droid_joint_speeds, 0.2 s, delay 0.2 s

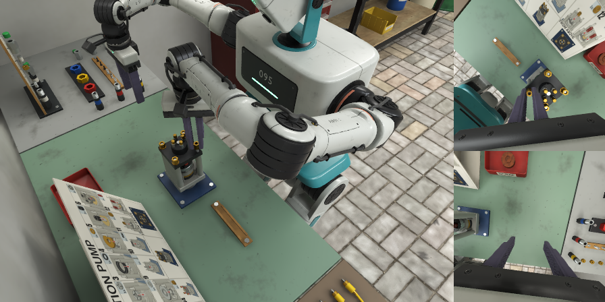R joints 118 75 -102 115 -77 100 -142, 377 -361 192, 0 0 -100, 4 -100 0, 77. L joints 113 5 -92 101 113 -86 152, 330 -52 195, 0 0 -100, 84 -54 0, 14. Torso joints 345. Base. Camera 574 458 815, -36 -54 -76, -82 57 -1

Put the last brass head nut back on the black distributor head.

[0.00, 0.00, 0.00, 0.00, 0.00, 0.00, 0.00, 0.40, -0.03, 0.00, -0.03, 0.03, -0.04, 0.04, 0.02, 1.00, 0.000, 0.000, 0.000, 0.00]
